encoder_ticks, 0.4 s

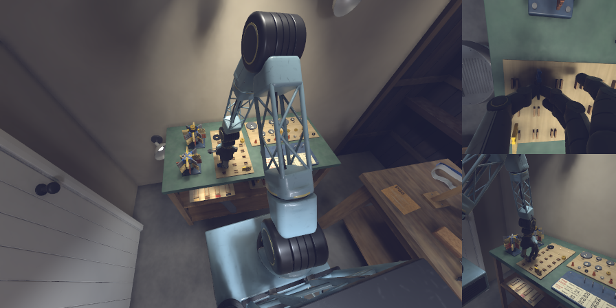R joints 5 40 11 125 -5 10 13, 602 71 54, 10 11 -99, 99 -10 9, 0, tips 0 -13 177, 30 79 178, 0 9 177, -30 19 178. Torso joints 559. Camera 13 184 903, 60 -16 -79, -26 -96 0
2102,2498,2169,3471,1995,2160,2198,0,0,-13,177,30,79,178,0,9,177,-30,19,178,559

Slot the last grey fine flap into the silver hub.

2150,2433,2239,3431,1969,2285,2116,0,0,-5,174,30,78,178,0,-3,172,-30,19,178,559
